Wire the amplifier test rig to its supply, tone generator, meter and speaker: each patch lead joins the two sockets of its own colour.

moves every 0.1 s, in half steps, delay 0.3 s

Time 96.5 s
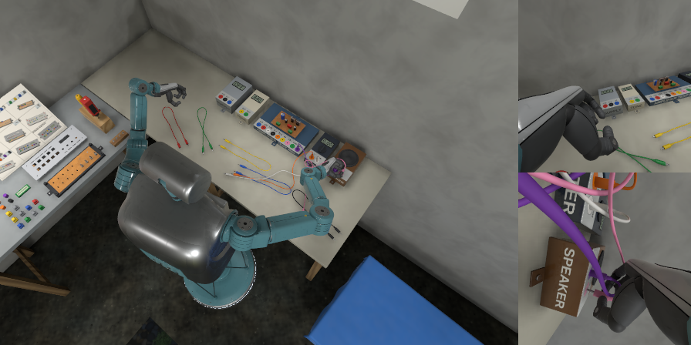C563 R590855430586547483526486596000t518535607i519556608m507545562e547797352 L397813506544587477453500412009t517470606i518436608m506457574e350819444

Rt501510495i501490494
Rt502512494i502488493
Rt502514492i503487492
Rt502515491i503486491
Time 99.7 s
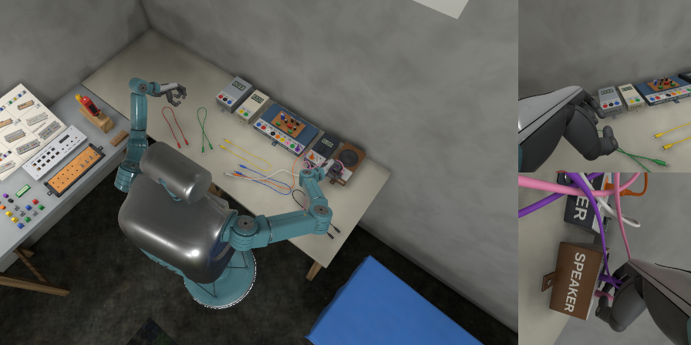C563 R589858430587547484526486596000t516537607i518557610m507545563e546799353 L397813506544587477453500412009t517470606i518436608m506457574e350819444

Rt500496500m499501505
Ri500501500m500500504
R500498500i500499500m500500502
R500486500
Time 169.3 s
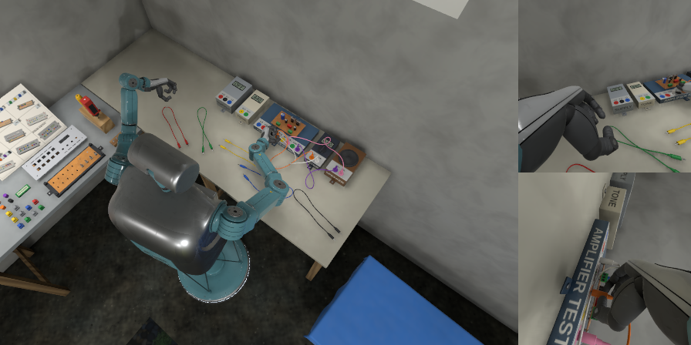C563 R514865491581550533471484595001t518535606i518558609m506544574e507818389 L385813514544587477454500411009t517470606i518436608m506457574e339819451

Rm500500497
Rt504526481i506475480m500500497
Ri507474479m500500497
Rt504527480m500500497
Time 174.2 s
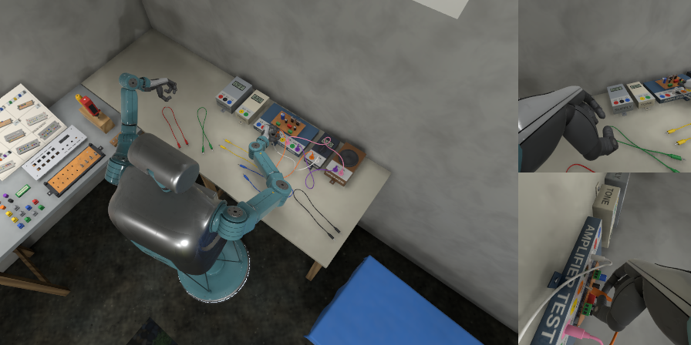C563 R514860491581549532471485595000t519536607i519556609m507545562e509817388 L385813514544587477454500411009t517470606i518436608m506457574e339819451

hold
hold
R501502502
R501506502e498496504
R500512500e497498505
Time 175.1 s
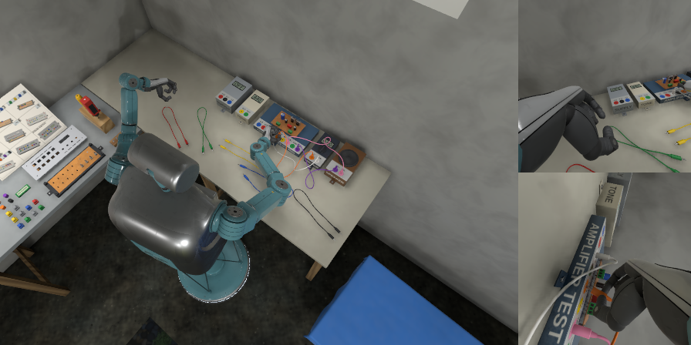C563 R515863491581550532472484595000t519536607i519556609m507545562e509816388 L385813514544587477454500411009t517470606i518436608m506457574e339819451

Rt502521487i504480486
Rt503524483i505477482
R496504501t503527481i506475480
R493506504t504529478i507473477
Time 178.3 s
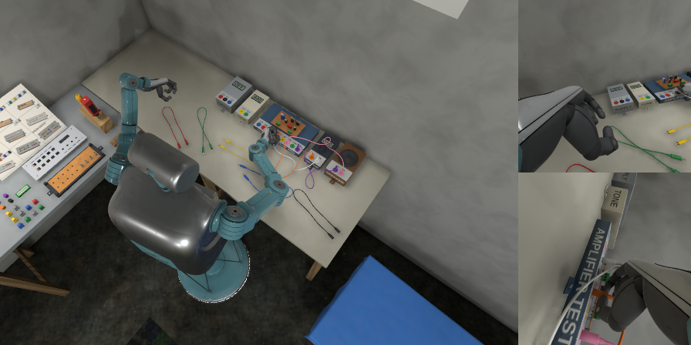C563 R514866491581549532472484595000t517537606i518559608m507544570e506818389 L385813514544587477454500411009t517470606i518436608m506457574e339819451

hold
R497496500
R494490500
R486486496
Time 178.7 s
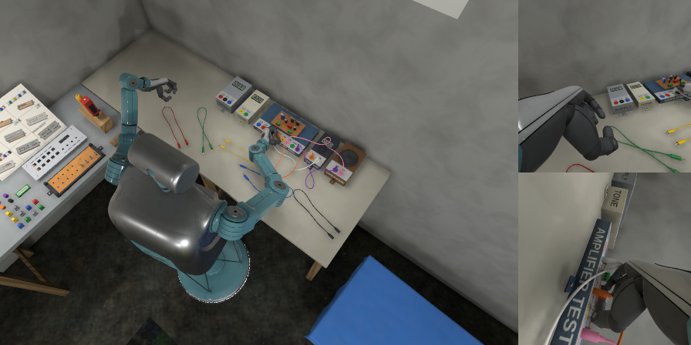C563 R514866490581549532472484595011t517529607i517565608m507544574e507818388 L385813514544587477454500411009t517470606i518436608m506457574e339819451

R474484491
R464488486i500499500
R459490483
R466494485
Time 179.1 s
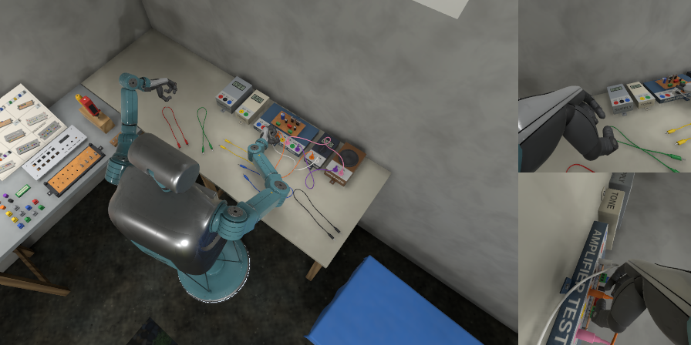C563 R512864490581550532472484595010t517530607i517566608m507544574e507818388 L385813514544587477454500411009t517470606i518436608m506457574e339819451

Ri500499500
hold
hold
R500500500
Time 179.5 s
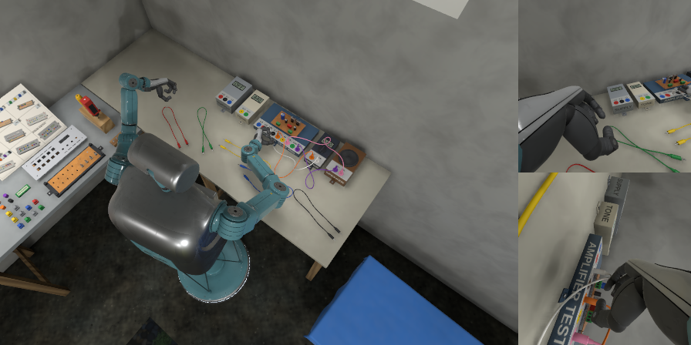C563 R504862487581550532472484595010t518529607i517565608m507544574e507820387 L385813514544587477454500411009t517470606i518436608m506457574e339819451

R500482500e510488505 L498514494500502500500
R500452500498502504500 L492538485500506500500
R509428492496510514500 L487562476500512500500
R520420477490522528500 L484580469500516500500
R532426464486530539500 L481590463500520500500
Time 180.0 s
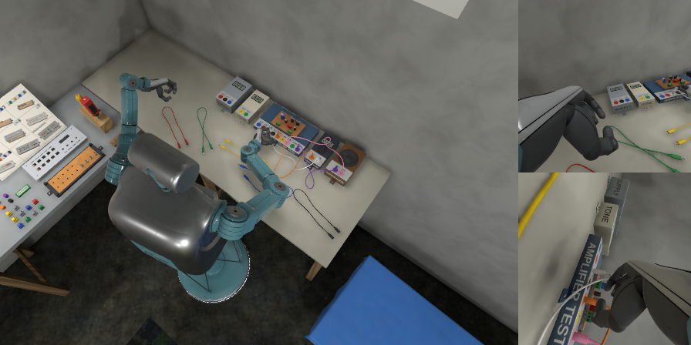C563 R504861487581549532472484595010t518529607i518565608m507544574e507819388 L385814513544587477454500411009t517470606i518436608m506457574e339820451

R540436457488532545500 L481594463500524500500
R543448455491532548500e535472485 L481594463500526500500
R544452456492532549500 L481594463500528500500
R544454456494532551500 L483594462498528501500
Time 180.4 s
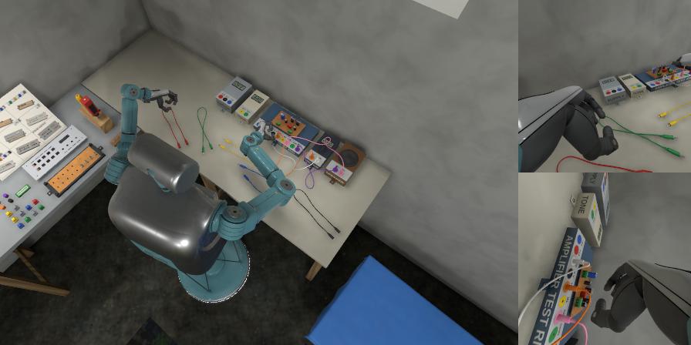C563 R509845481571568516491487599010t518529607i518565608m507544574e516812386 L381832506541587472443500418009t517470606i518436608m506457574e335829440

R544456453495530552500 L484594463498526501500
R546456452501528552500 L487592464500522500500
R546458452504528553500 L491586463500518500500
R546458449506524553500 L498576464500514500500
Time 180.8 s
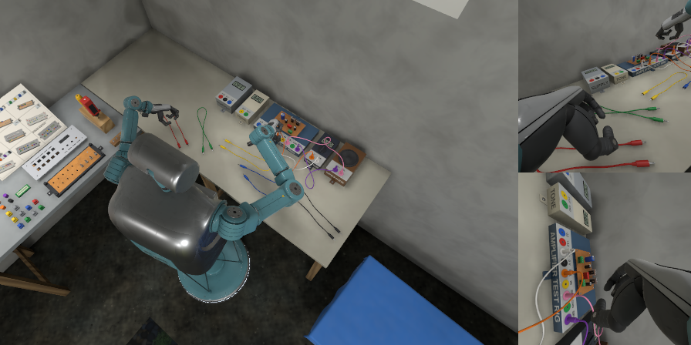C563 R517835470544590499517493598010t518529607i518565608m507544574e523807381 L377852498534587464428500431009t517470606i518436608m506457574e332833433

R549454447510520555500 L506562471500508500500e511518477
R552454441515516553500 L508540479501504502500
R554454437518514551500 L506518489
R554452434520508547500
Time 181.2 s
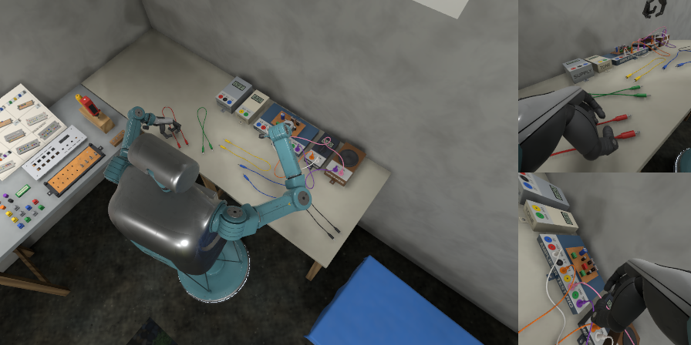C563 R524828461511599497534499594010t518529607i518565608m507544574e528806374 L375868491530586460420500440009t517470606i518436608m506457574e332835428

R557450432521504543500
R554464434520500535500
R545490442517498528500
R531506460510498518500
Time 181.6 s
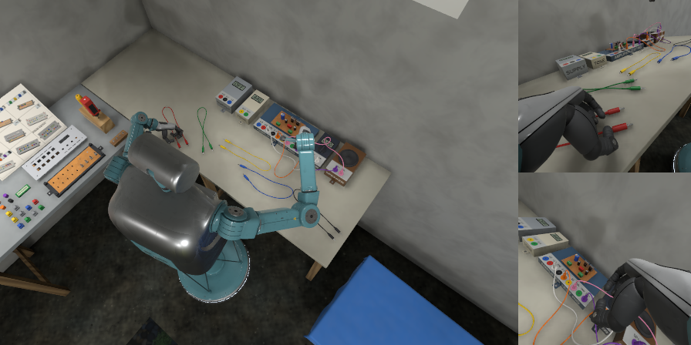C563 R535816447471595512543502590010t518529607i518565608m507544574e536804353 L376873488529587460419500441009t517470606i518436608m506457574e333837425

Re502498475
R503502497
hold
hold
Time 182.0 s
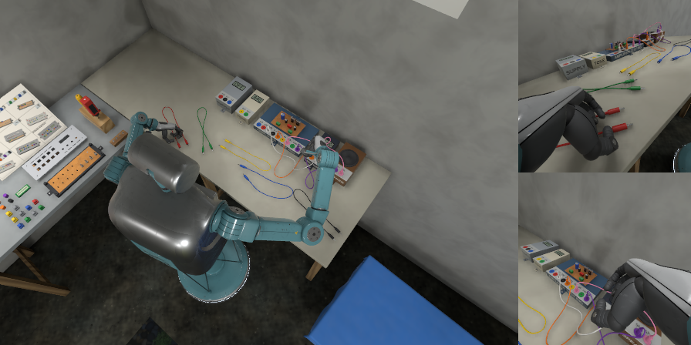C563 R542813437456587521542500591010t518529607i518565608m507544574e536805343 L376873488529587460419500441009t517470606i518436608m506457574e333837425

hold
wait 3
L508510488499500498500
L513520478
L513526478497498500500
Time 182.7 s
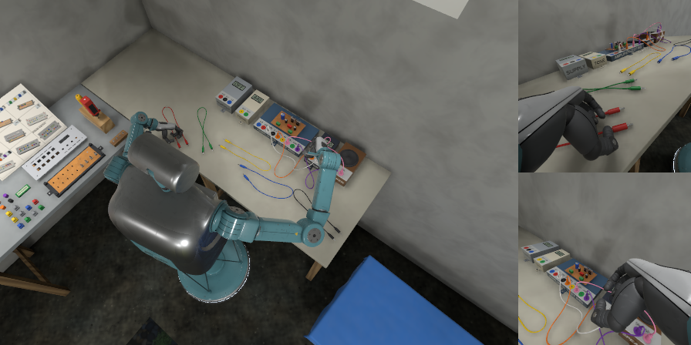C563 R543813437455587521542500591010t518529607i518565608m507544574e537804342 L376873488529587460419500441009t517470606i518436608m506457574e333837425

L508524488
L503520495
L500516497500502500500
L495510497500508500500
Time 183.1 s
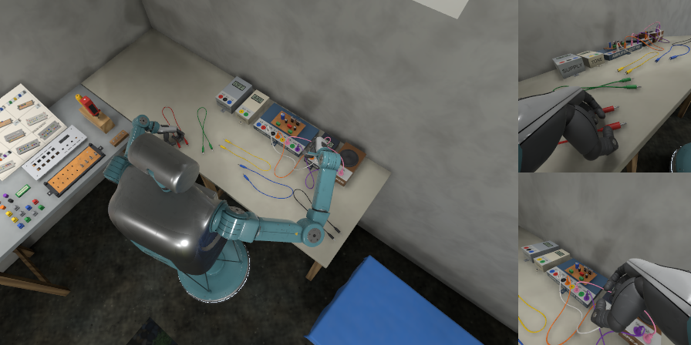C563 R543813437455587521542500591010t518529607i518565608m507544574e537804342 L378877485530586459420500441009t517470606i518436608m506457574e334839422

L490504495500512500500
L492506497
L496510498500504500500
hold
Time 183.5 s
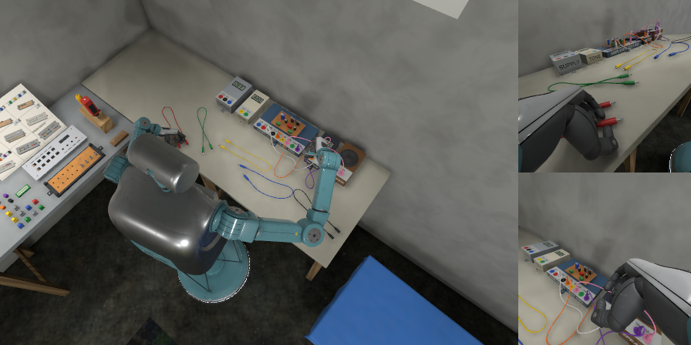C563 R543813437455587521542500591010t518529607i518565608m507544574e537804342 L378880484529586458418500442009t517470606i518436608m506457574e334839422

hold
Lt500500501i500500501
hold
Lt500498501i500502501
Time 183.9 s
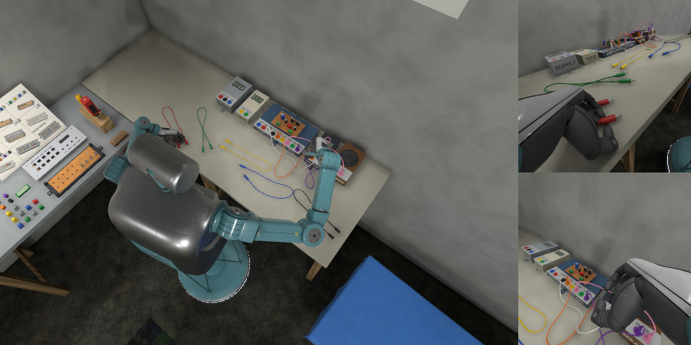C563 R543813437455587521542500591010t518529607i518565608m507544574e537804342 L377880484527586457416500446009t518471606i518436607m506457574e334838423

Lt499495500i500505500
hold
Li500505500
Li500505500
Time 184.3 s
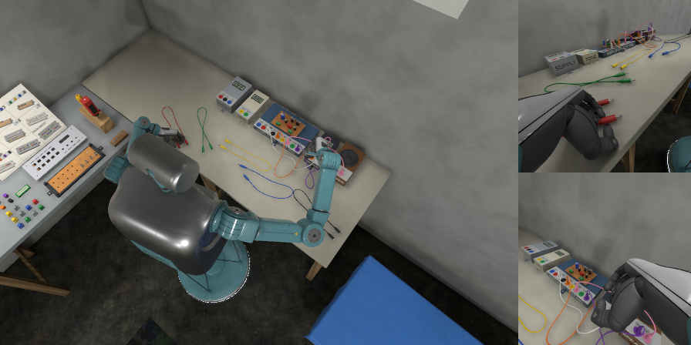C563 R543814437455587521542500591010t518529607i518565608m507544574e537804342 L377880484527586457416500446008t518470606i518437608m506457574e334838423

Lt499498500
Lt500502500i500500499
Lt500499499i500501499m500500498
Li500502499m500500497
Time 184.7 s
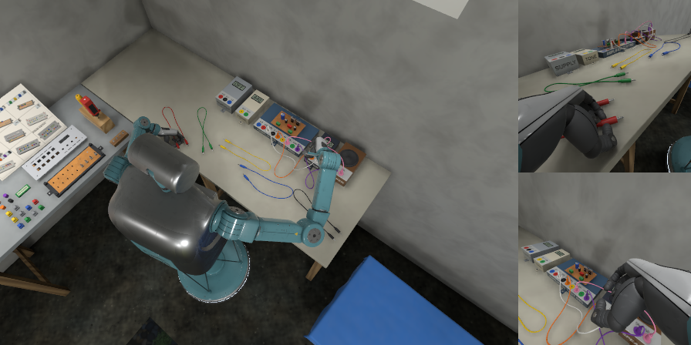C563 R543813437455587521542500591010t518529607i518565608m507544574e537804342 L377880484527586457416500446002t518466606i518442608m506457574e334838423

L500502500t500498500m500500497
L500498500i501503500m500500497
L500492500t500497499m500500497
L500486500m500500497
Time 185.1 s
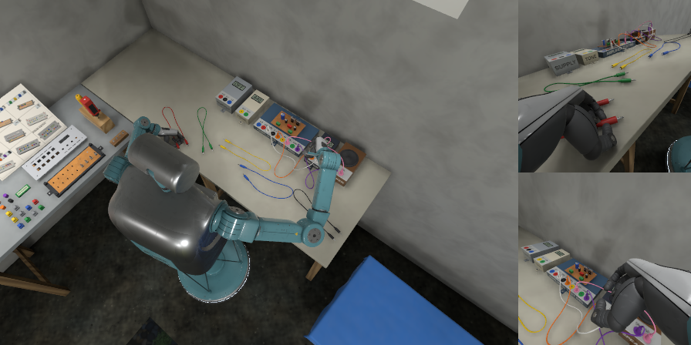C563 R543813437455587521542500591010t518529607i518565608m507544574e537804342 L377880484527586457416500446001t518466606i519443607m506457571e334839423

L500480500t500498499i500502499m500500497
L499476498m500499499
L500470500
L500466500m500500501
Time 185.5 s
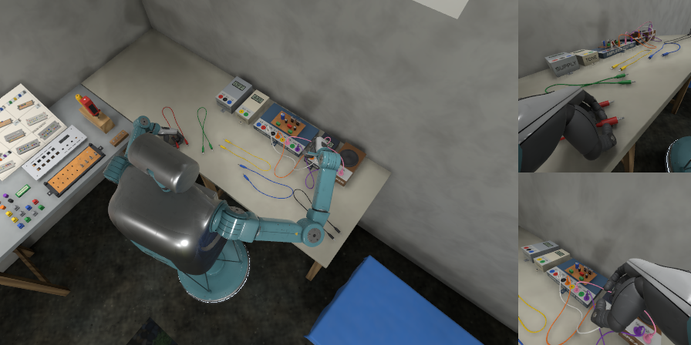C563 R543813437455587521542500591010t518529607i518565608m507544574e537804342 L377878484527586457416500446001t518466606i519443608m506457568e334838423

L500476500
hold
hold
hold
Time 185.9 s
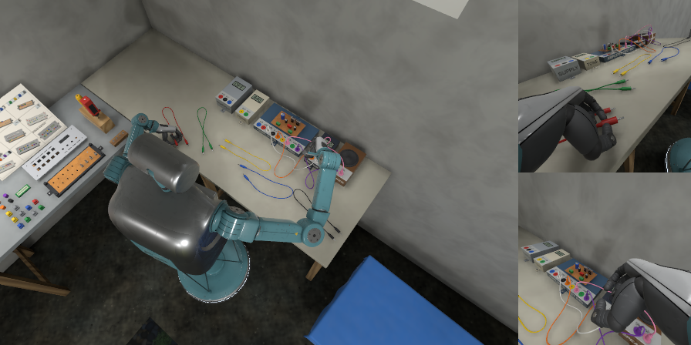C563 R543813437455587521542500591010t518529607i518565608m507544574e537804342 L377872483527586457416500446001t518466606i519443608m507456567e332838424

L509472511507500502500t500496498i500504498
L521446524515502505500t500494497i501506497m500500499
L539440545525502510500t500493497i501507497m500499498
L555448563535504512500m500500497
L563456572542504514500t501493497m500500497
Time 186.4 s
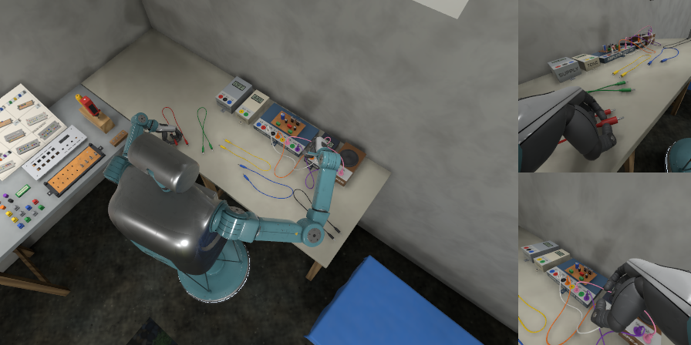C563 R543813437455587521542500591010t518529607i518565608m507544574e537804342 L378870484527587459416500446001t518466606i518443608m507456568e332838424

L565464571544504517500t501492496i501507496m500499498e541492538
L562468568548504519500t501490495i502509495
L562470568550504518500t501489494i502510494m500499499
L561472566550504518500t501487494i502511494
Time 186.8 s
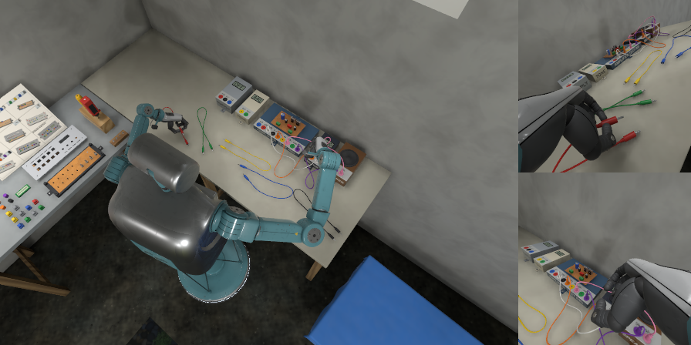C563 R543814437455587521542500591010t518529607i518565608m507544574e537804342 L388859497518596479414505449000t518465606i519444608m507456564e336835432

L559474565551504519500t502486493i503513493
L560476562551504519500t502485491i503514491
L560476562551506519500
L559478565551506519500
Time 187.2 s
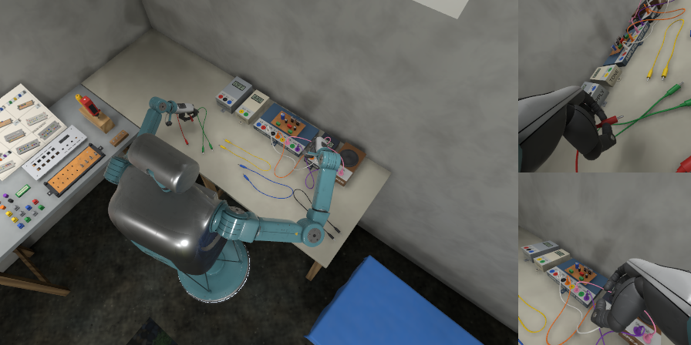C563 R543813437455587521542500591010t518529607i518565608m507544574e537804342 L402852514503598518411511455000t518465606i519444608m507455563e347832440

L559478568550504518500t501485492
L561478569548504519500
L562478571547504517500
L564480577544504517500
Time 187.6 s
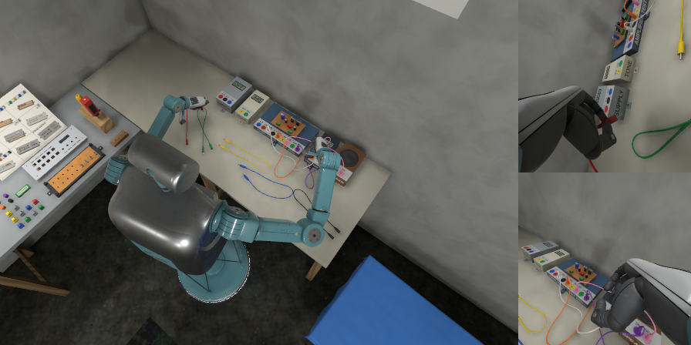C563 R543813437455587521542500591010t518529607i518565608m507544574e537804342 L412847527493587548408513462000t519464606i519444608m507455563e353831443

L564488577540504515500
L552516563532504512500
L537544545522502507500
L520558523511502504500
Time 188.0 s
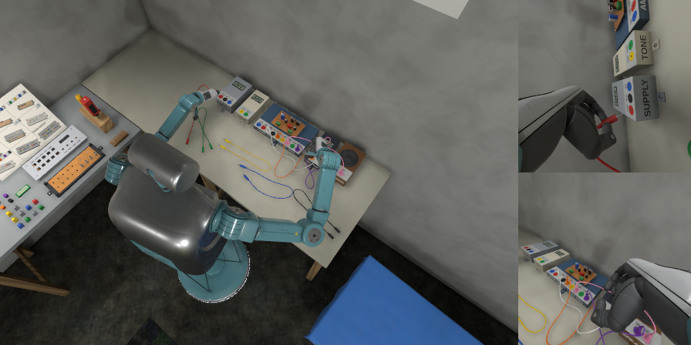C563 R543813437455587521542500591010t518529607i518565608m507544574e537804342 L425841544484565574406513469000t519464606i519444608m507455563e365826448

L507554505
L499536498t501487493i503513492
Lt500491495i502509494m500500499
Lt500494497i502507496
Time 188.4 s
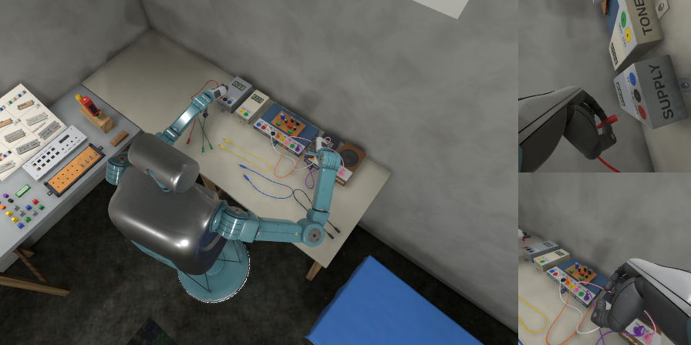C563 R543814437455587521542500591010t518529607i518565608m507544574e537804342 L434847554482550585404512473000t519464606i519444608m507455563e376821451

hold
Li501507496
hold
hold
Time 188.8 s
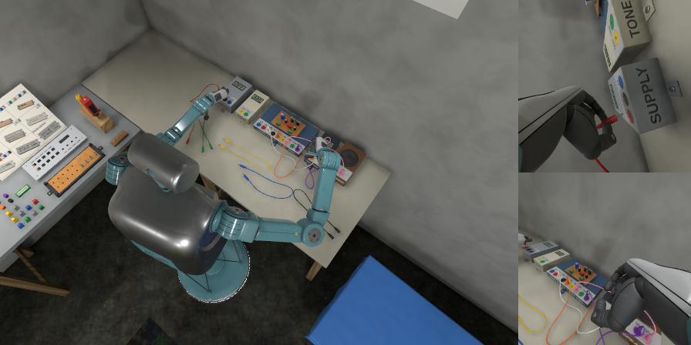C563 R543813437455587521542500591010t518529607i518565608m507544574e537804342 L434851554483550585404512473001t519465606i520444608m507455562e377821450

L498500501
hold
hold
hold
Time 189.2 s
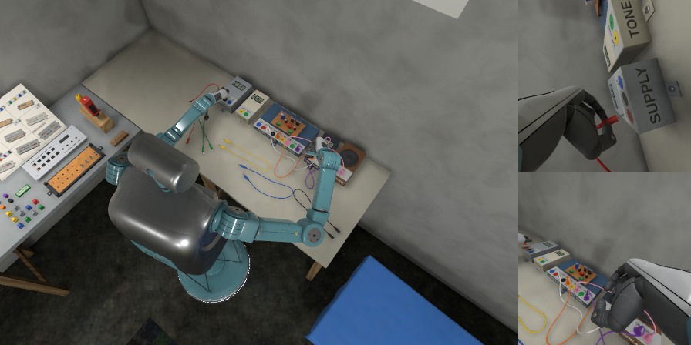C563 R543813437455587521542500591010t518529607i518565608m507544574e537804342 L434851554483550585404512473001t519465606i520444608m507455562e377821450

hold
hold
hold
L498506501508500503500
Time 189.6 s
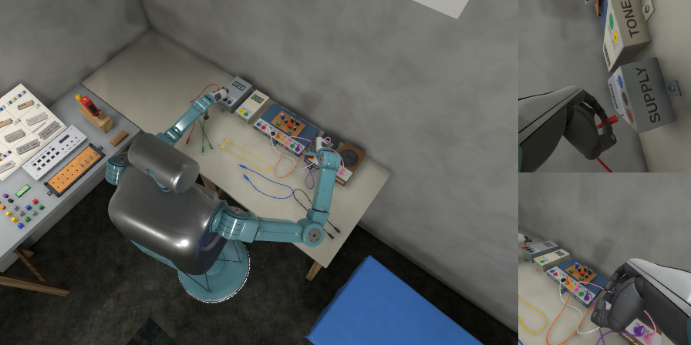C563 R543813437455587521542500591010t518529607i518565608m507544574e537804342 L433851554482550585404512473001t519465606i520444608m507455562e377821450

L497512503517502507500
L498512501512502505500
L500506500505500503500
hold
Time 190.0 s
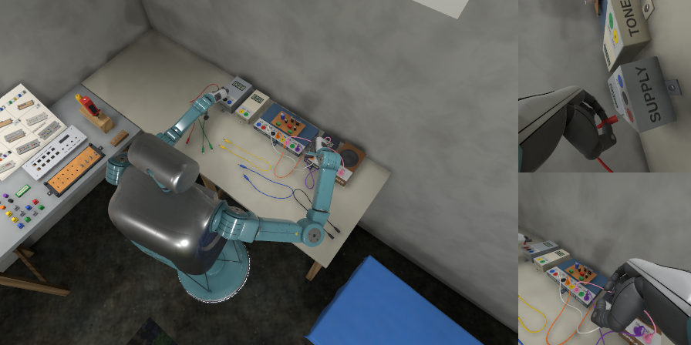C563 R543813437455587521542500591010t518529607i518565608m507544574e537804342 L433851555482548586404512473001t519465606i520444608m507455562e377822450

hold
hold
hold
hold
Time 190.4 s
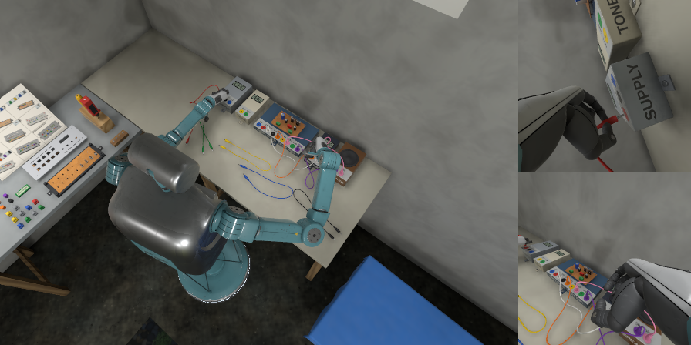C563 R543813437455587521542500591010t518529607i518565608m507544574e537804342 L433853555481542589404510475001t519465606i520444608m507455562e379823448

hold
hold
hold
hold
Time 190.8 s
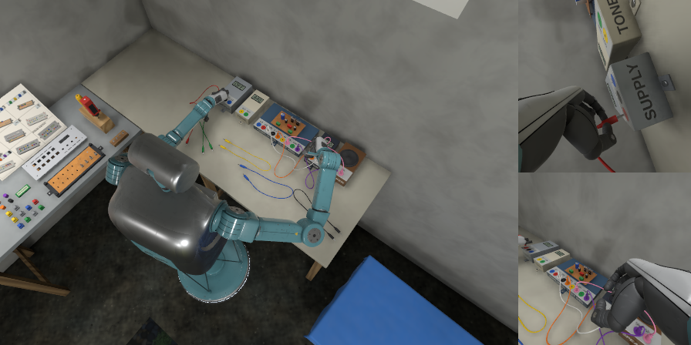C563 R543813437455587521542500591010t518529607i518565608m507544574e537804342 L433853555481542589404510475001t519465606i520444608m507455562e379823448

hold
hold
L500502500
L499506498
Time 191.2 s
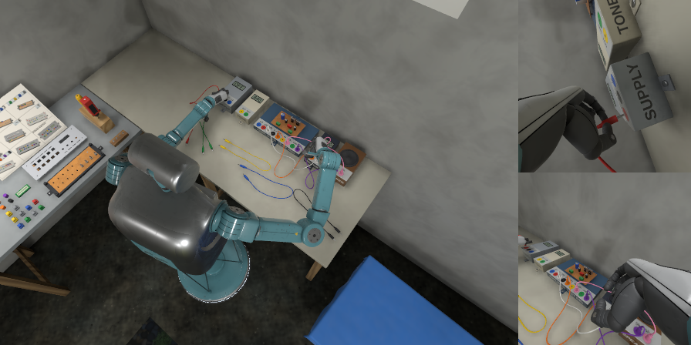C563 R543813437455587521542500591010t518529607i518565608m507544574e537804342 L433853555481542589404510475001t519465606i520444608m507455562e379823448

L499510498
L500514500
L500510500
hold
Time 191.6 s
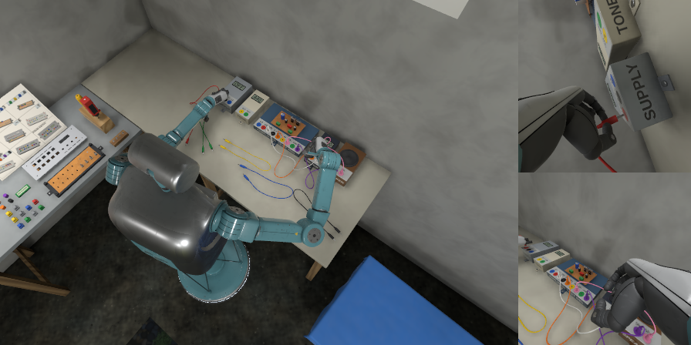C563 R543813437455587521542500591010t518529607i518565608m507544574e537804342 L433853555481542589404510475001t519465606i520444608m507455562e379823448

Lt501492496i501508495m500500501
Lt501490495i501510494
Lt502488494i502511493
Lt502487493i503512492
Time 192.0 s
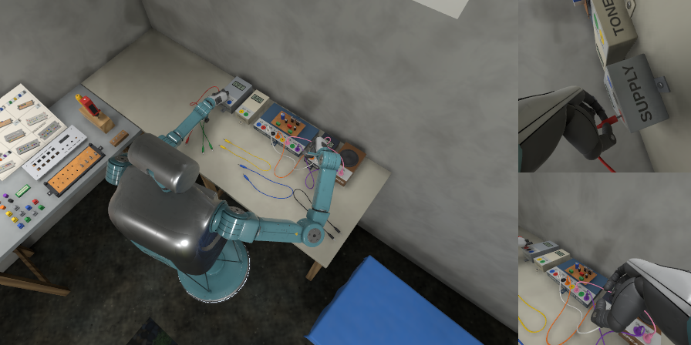C563 R543813437455587521542500591010t518529607i518565608m507544574e537804342 L433854555481542589404511475001t518465606i519444608m507455562e379823448

Lt502485492i503513491
Li503514491
Lt502484491i503515490
L502504499t503477484i505521483
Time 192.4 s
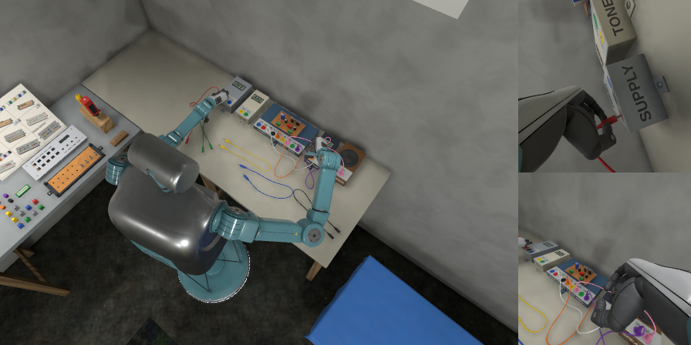C563 R543813437455587521542500591010t518529607i518565608m507544574e537804342 L433855555481542589404510475000t518465606i519444608m507455563e379823448

L505506496t504474481i506524480
L503512495t504473480i506525479
L502520496t504473481
L499526496
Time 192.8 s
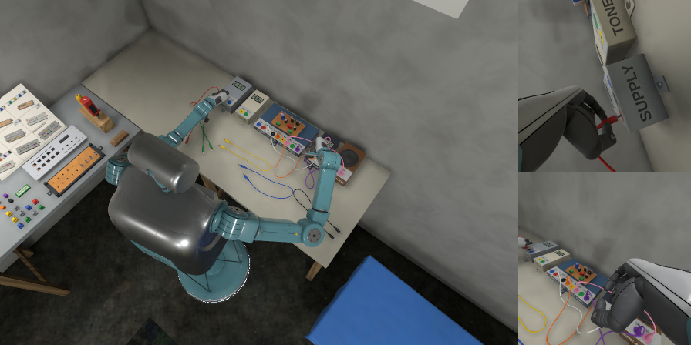C563 R543813437455587521542500591010t518529607i518565608m507544574e537804342 L433855555481542589404510475000t519465606i519444608m507455563e379823448

L495532494
L495538494
L495542497
L493540495
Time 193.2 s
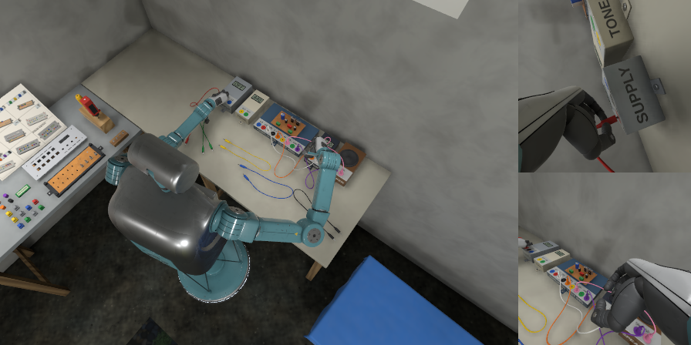C563 R543813436455587521542500591010t518529607i518565608m507544574e537804342 L433856554482541589404511475000t517464606i519444608m507455563e380823447

L493538495
hold
hold
L492522494
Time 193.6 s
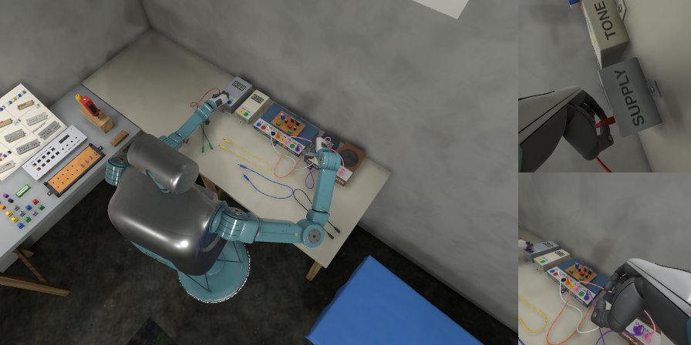C563 R543813436455587521542500591010t518529607i518565608m507544574e537804342 L433858554482541590404512475000t514463606i518444608m507455563e382822447

L490510495
L493500495
L493492495
hold
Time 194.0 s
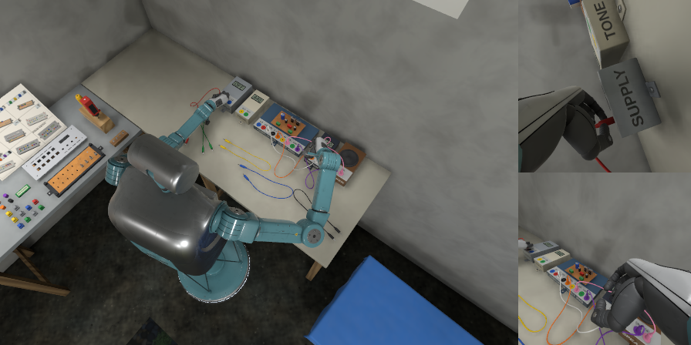C563 R543814437455587521542500591010t518529607i518565608m507544574e537804342 L433858554482542589404511475000t514463606i518444608m507455563e381823447

L496500495500500500500t506474480
hold
hold
hold
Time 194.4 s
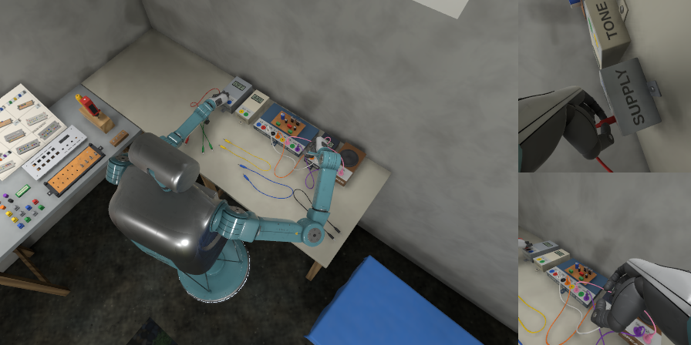C563 R543814437455587521542500591010t518529607i518565608m507544574e537804342 L433858554481543589404510475000t516463606i518443609m507455563e380824447

Lt503486491i503515490
Lt500499500i500501500
R499500498 L495502497t500501500i500499500
Lt500502500
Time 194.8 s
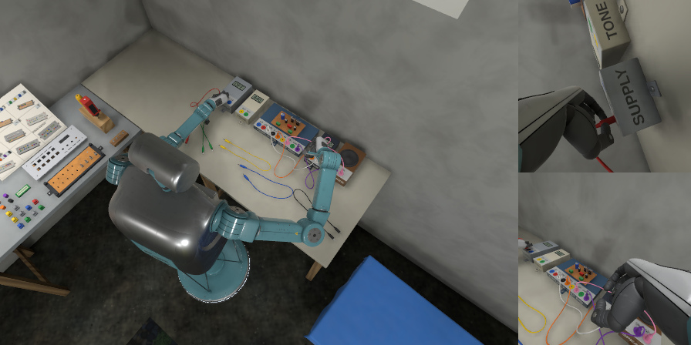C563 R543814437455587521542500591010t518529607i518565608m507544574e537804342 L433858554481542589404511475000t516463606i518443609m507455563e380824447

Lt500503500i500500499
Lt500503500i500499499
Lt501507501i499494498m500501504
Lt501505500m500501506
